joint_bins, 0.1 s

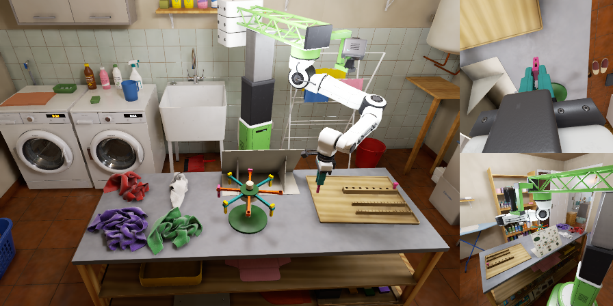R joints -30 80 97 100 -79 -85 -131, 746 -164 238, 0 0 -100, 87 -49 0, 11. Torso joints 586. Base. Camera 1481 -978 1074, -74 37 -56, 44 90 0

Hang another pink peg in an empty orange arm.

143 129 125 120 126 126 122 0 128 128 128 128
